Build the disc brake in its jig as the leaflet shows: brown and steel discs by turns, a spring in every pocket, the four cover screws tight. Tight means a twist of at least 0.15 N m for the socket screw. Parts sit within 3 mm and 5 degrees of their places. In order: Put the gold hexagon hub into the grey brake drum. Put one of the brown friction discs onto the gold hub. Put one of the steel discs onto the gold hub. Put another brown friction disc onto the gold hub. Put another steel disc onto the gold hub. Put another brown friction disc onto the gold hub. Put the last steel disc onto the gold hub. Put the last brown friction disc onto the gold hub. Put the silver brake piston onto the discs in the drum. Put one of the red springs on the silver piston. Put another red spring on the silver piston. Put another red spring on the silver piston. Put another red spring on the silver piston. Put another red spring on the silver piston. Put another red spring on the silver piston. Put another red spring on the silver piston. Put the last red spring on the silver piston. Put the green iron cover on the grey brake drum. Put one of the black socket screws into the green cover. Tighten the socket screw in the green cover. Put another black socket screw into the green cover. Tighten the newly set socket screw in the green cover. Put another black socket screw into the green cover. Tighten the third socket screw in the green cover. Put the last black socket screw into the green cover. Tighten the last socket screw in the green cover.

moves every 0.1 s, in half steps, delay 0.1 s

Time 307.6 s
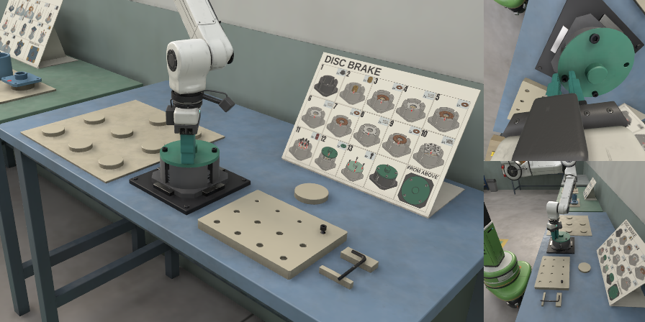C526 R476637538500600500502500600022e450525596

R500500500500474500500
R500500500500430500500e490514508
R500500500500398500500
R500498498500388498500e483524513
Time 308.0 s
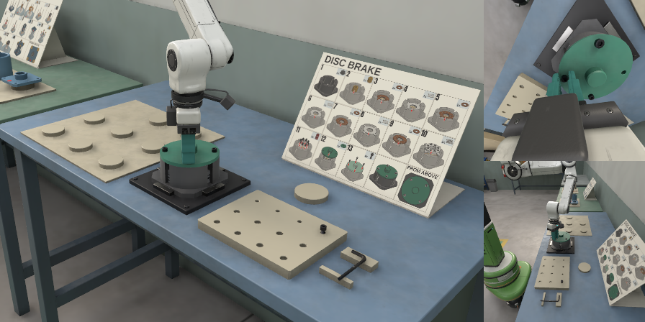C526 R476637538499600500479500598018e449527597

R498498500500386500500
R500500500500386500500e483524513
R500500500500386500500
R500498500502386500500
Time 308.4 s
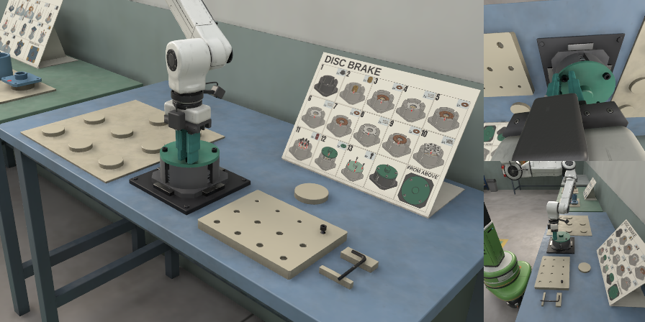C526 R476637538500600499414500551018e445532600

R500498500500386500500e480530511
R500502500500386500500
R500500498500386500500e480534509
R498500500500386500500
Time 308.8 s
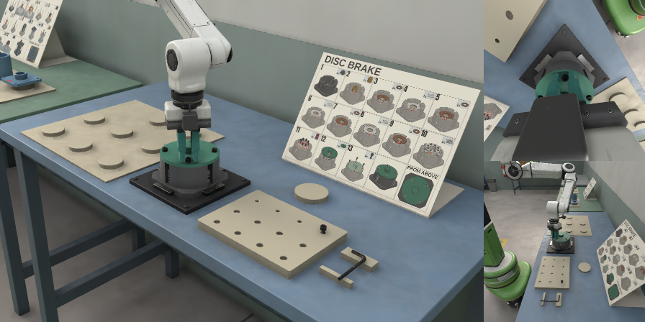C526 R476637538500600500405500470018e441539602

R500498500500386500500e479536506
R498500500500386500500
R500500500500386500500e477540504
R500500500500386500500
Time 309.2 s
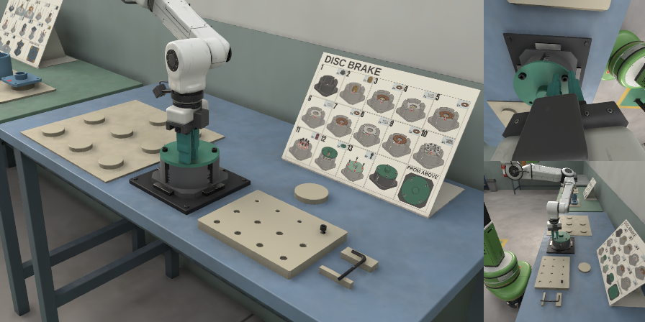C526 R476637538500600500459500409018e436547604

R500500500500386500500e478542500
R498500500500386500500
R498500500500386500500e476544496
R498500500500386500500
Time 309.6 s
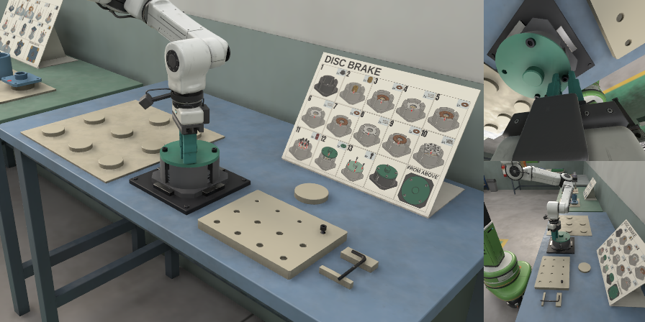C526 R476637538500600500540500408018e430557604

R500500500500386500500
R500500498500386500500e473552489
R500500498500386500500
R500498500500386500500e474550485
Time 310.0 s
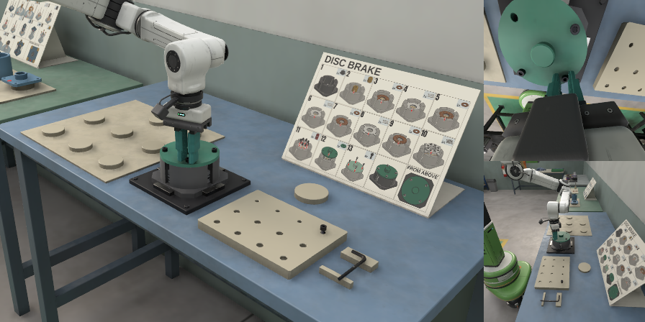C526 R476637538500600500595500469018e424568602

R500500500500386500500
R500500500500386500500e474554477
R498500498500412500500
R500500500502456500500
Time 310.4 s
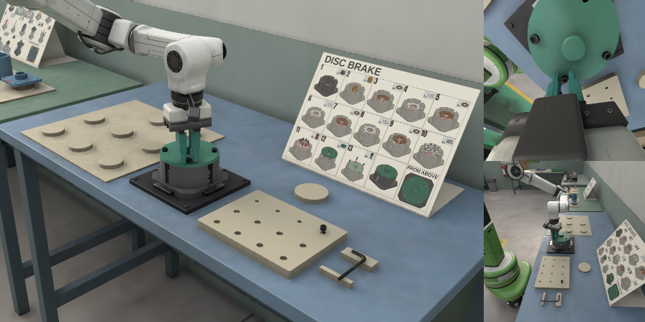C526 R476637538500600499587500550018e418579598

R500500500
R500498500500500500500
hold
R500500500500500500482
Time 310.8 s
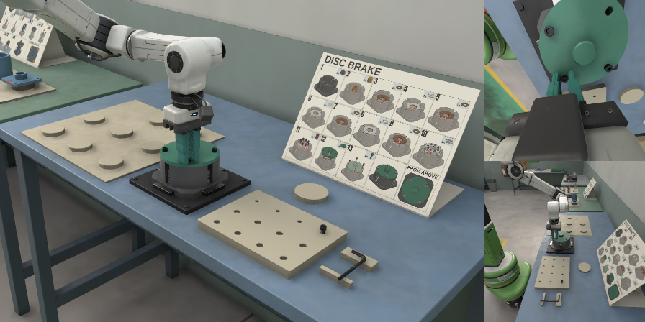C526 R476637538500600500575500566018e417582597

hold
hold
hold
hold
hold
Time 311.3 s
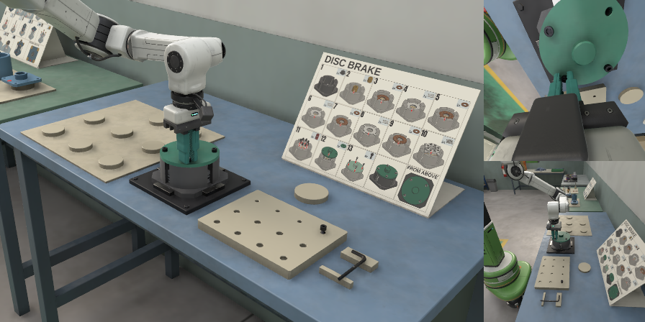C526 R476637538500600500575500566012e417582597

R500498498500526500500
R500498498500570500500e517464519
R500500500500602500500
R498500500500612500500e528440523
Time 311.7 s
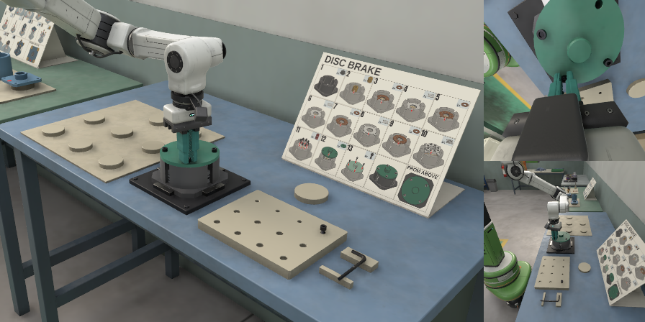C526 R476637538500600500588500547012e419579598

R498500500500614500500
R498498500500614500500e530444513
R498498500500614500500
R498498500500614500500e529446509
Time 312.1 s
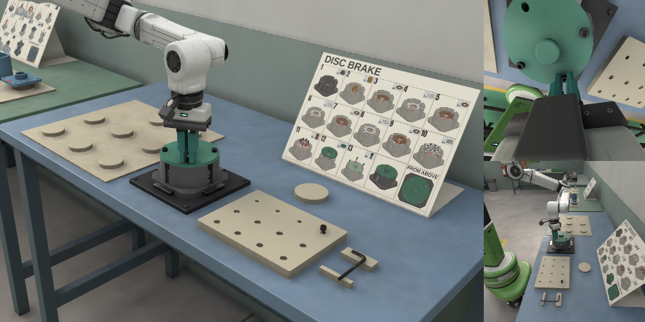C526 R476638538500600500594500466012e425567602

R498498500500614500500
R498498500500614500500e530446503
R498498500502614500500
R498498500502614500500
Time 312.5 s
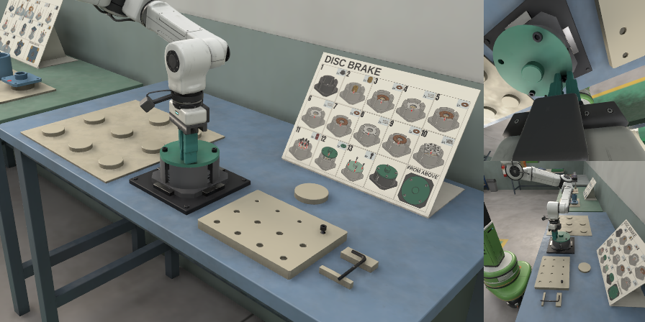C526 R476638538500600499538499407012e431556604

R498498500502614500500e527456497
R498498500502614500500
R498500500502614500500e527456495
R500500502500614500500
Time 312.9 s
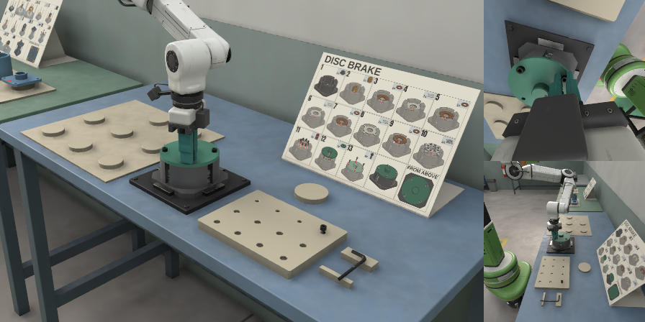C526 R476638538500600500457500410012e436547603

R500498502500614500500
R500498502502614500500e526460488
R500498500502614500500
R500498500502614500500
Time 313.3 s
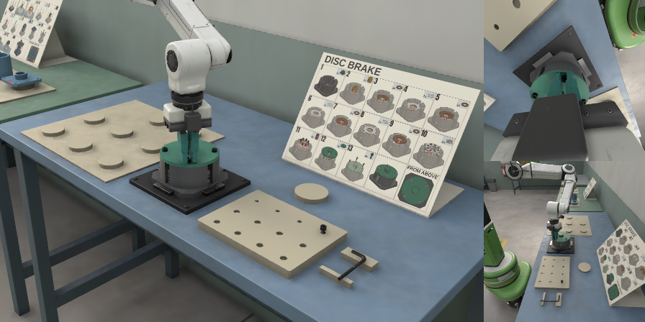C526 R476638538500600499404500472012e441539602

R500498500500614500500e522464488
R500498500500614500500
R500498500500614500500
R500498500500614498500e521470483
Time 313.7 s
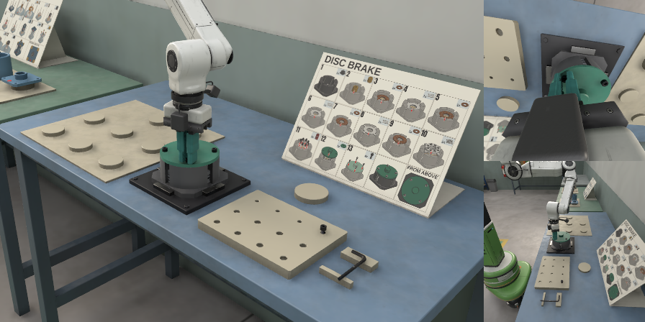C526 R476638538500600500415500552012e446532599

R500498500500614498500
R500498500500614500500
R500498500500590500500
R500498500500546500500
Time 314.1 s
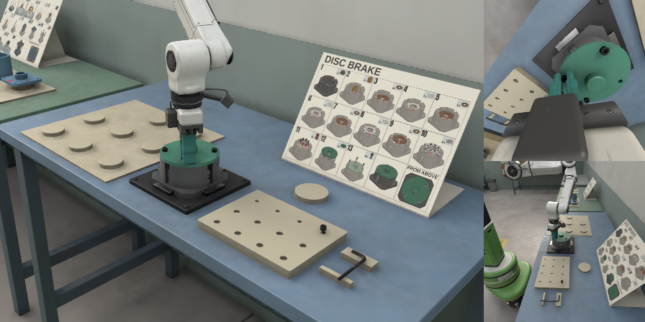C526 R476638538500600500482500598012e449526596

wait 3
R500498500500500500514
R500498500500500500506
hold
hold
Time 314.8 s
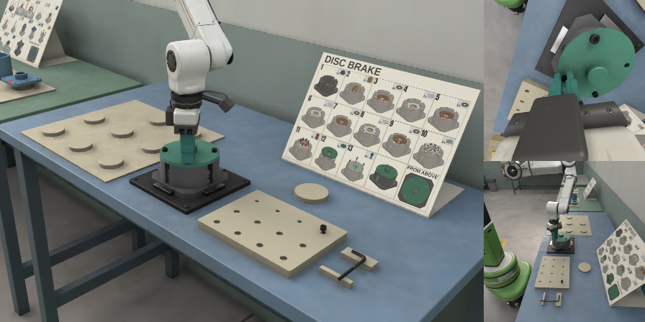C526 R476638538500600500502500600012e450526596

hold
hold
R500500500500474500500e500500500
R500500500500430500500
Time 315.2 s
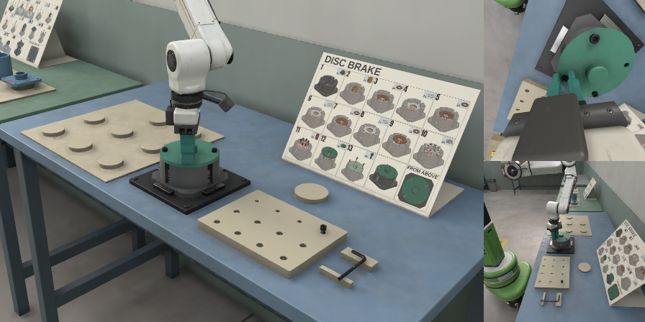C526 R476638538500600500502500600018e450525596

R500500500500398500500e486522512
R500500500500388500500
R500500498500386500500e483528513
R500500500500386500500
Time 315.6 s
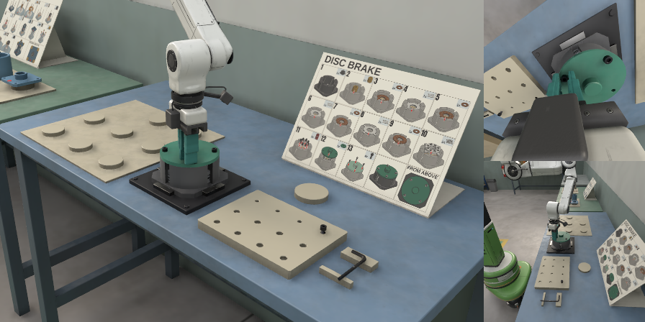C526 R476638538500600500442500581018e447529598

R500500500500386500500e481526513
R500500500500386500500
R500498500502386500500e482530511
R500498500502386500500
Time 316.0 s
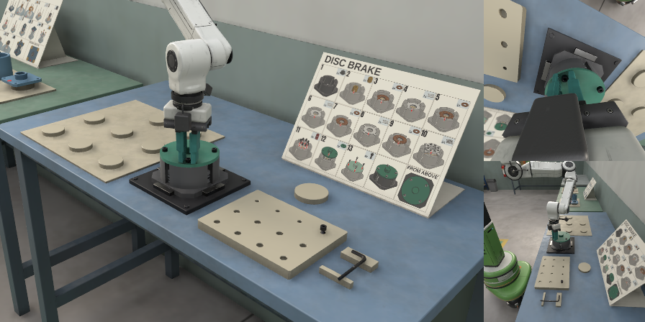C526 R476638538500600499401500511018e443536601

R498500498500386500500e480530511
R498500500500386500500
R500500500500386500500
R500500500500386500500e477540506
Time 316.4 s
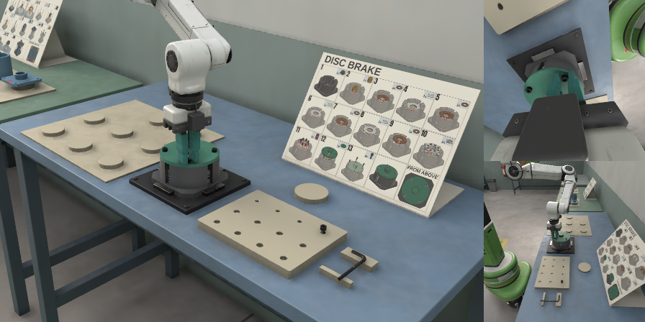C526 R476638538500600500425500434018e439543603

R500500500500386500500
R500500500500386500500e477540502
R498500500500386500500
R500498500500386500500e476542500
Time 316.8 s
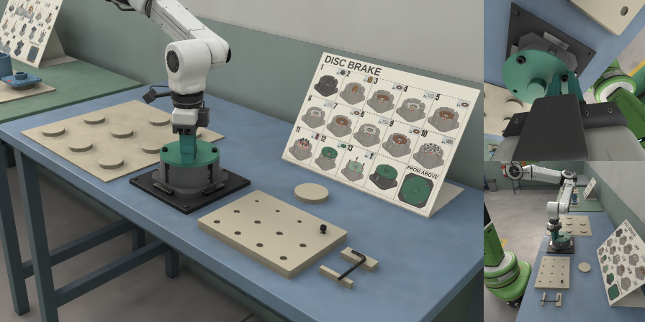C526 R476638538500600500499500400018e433552604

R498500500500386500500
R500500500500386500500e474546496
R500500498500386500500
R500500498500386500500e473550489
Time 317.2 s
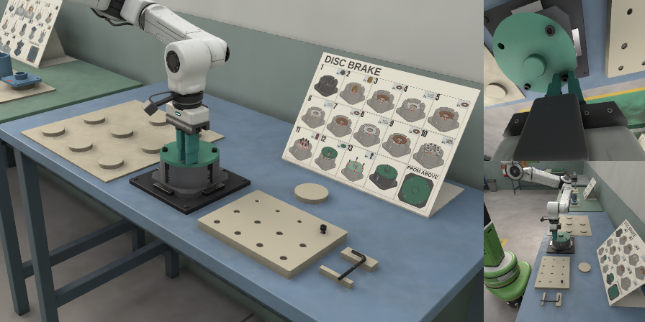C526 R476638539500600500574500433018e428561603

R498500498500386500500
R498498500500386500500e472552485
R500500500500386500500
R500500500502386500500e476556477
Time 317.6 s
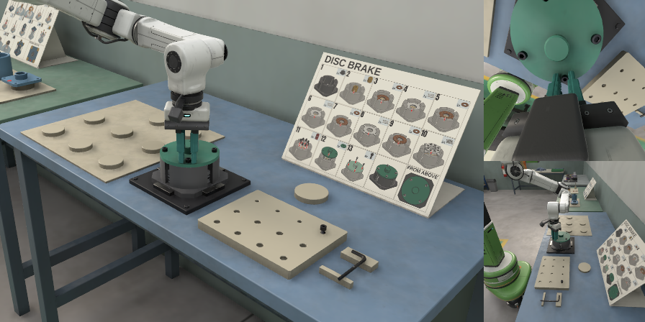C526 R476638538500600499599500510018e422573601

R500500500502412500500
R500500500500456500500
hold
hold
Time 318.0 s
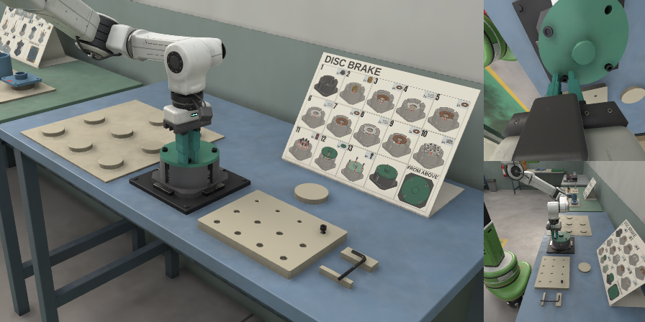C526 R476638538500600500576500565018e417582597

hold
hold
R500498500500500500483
hold
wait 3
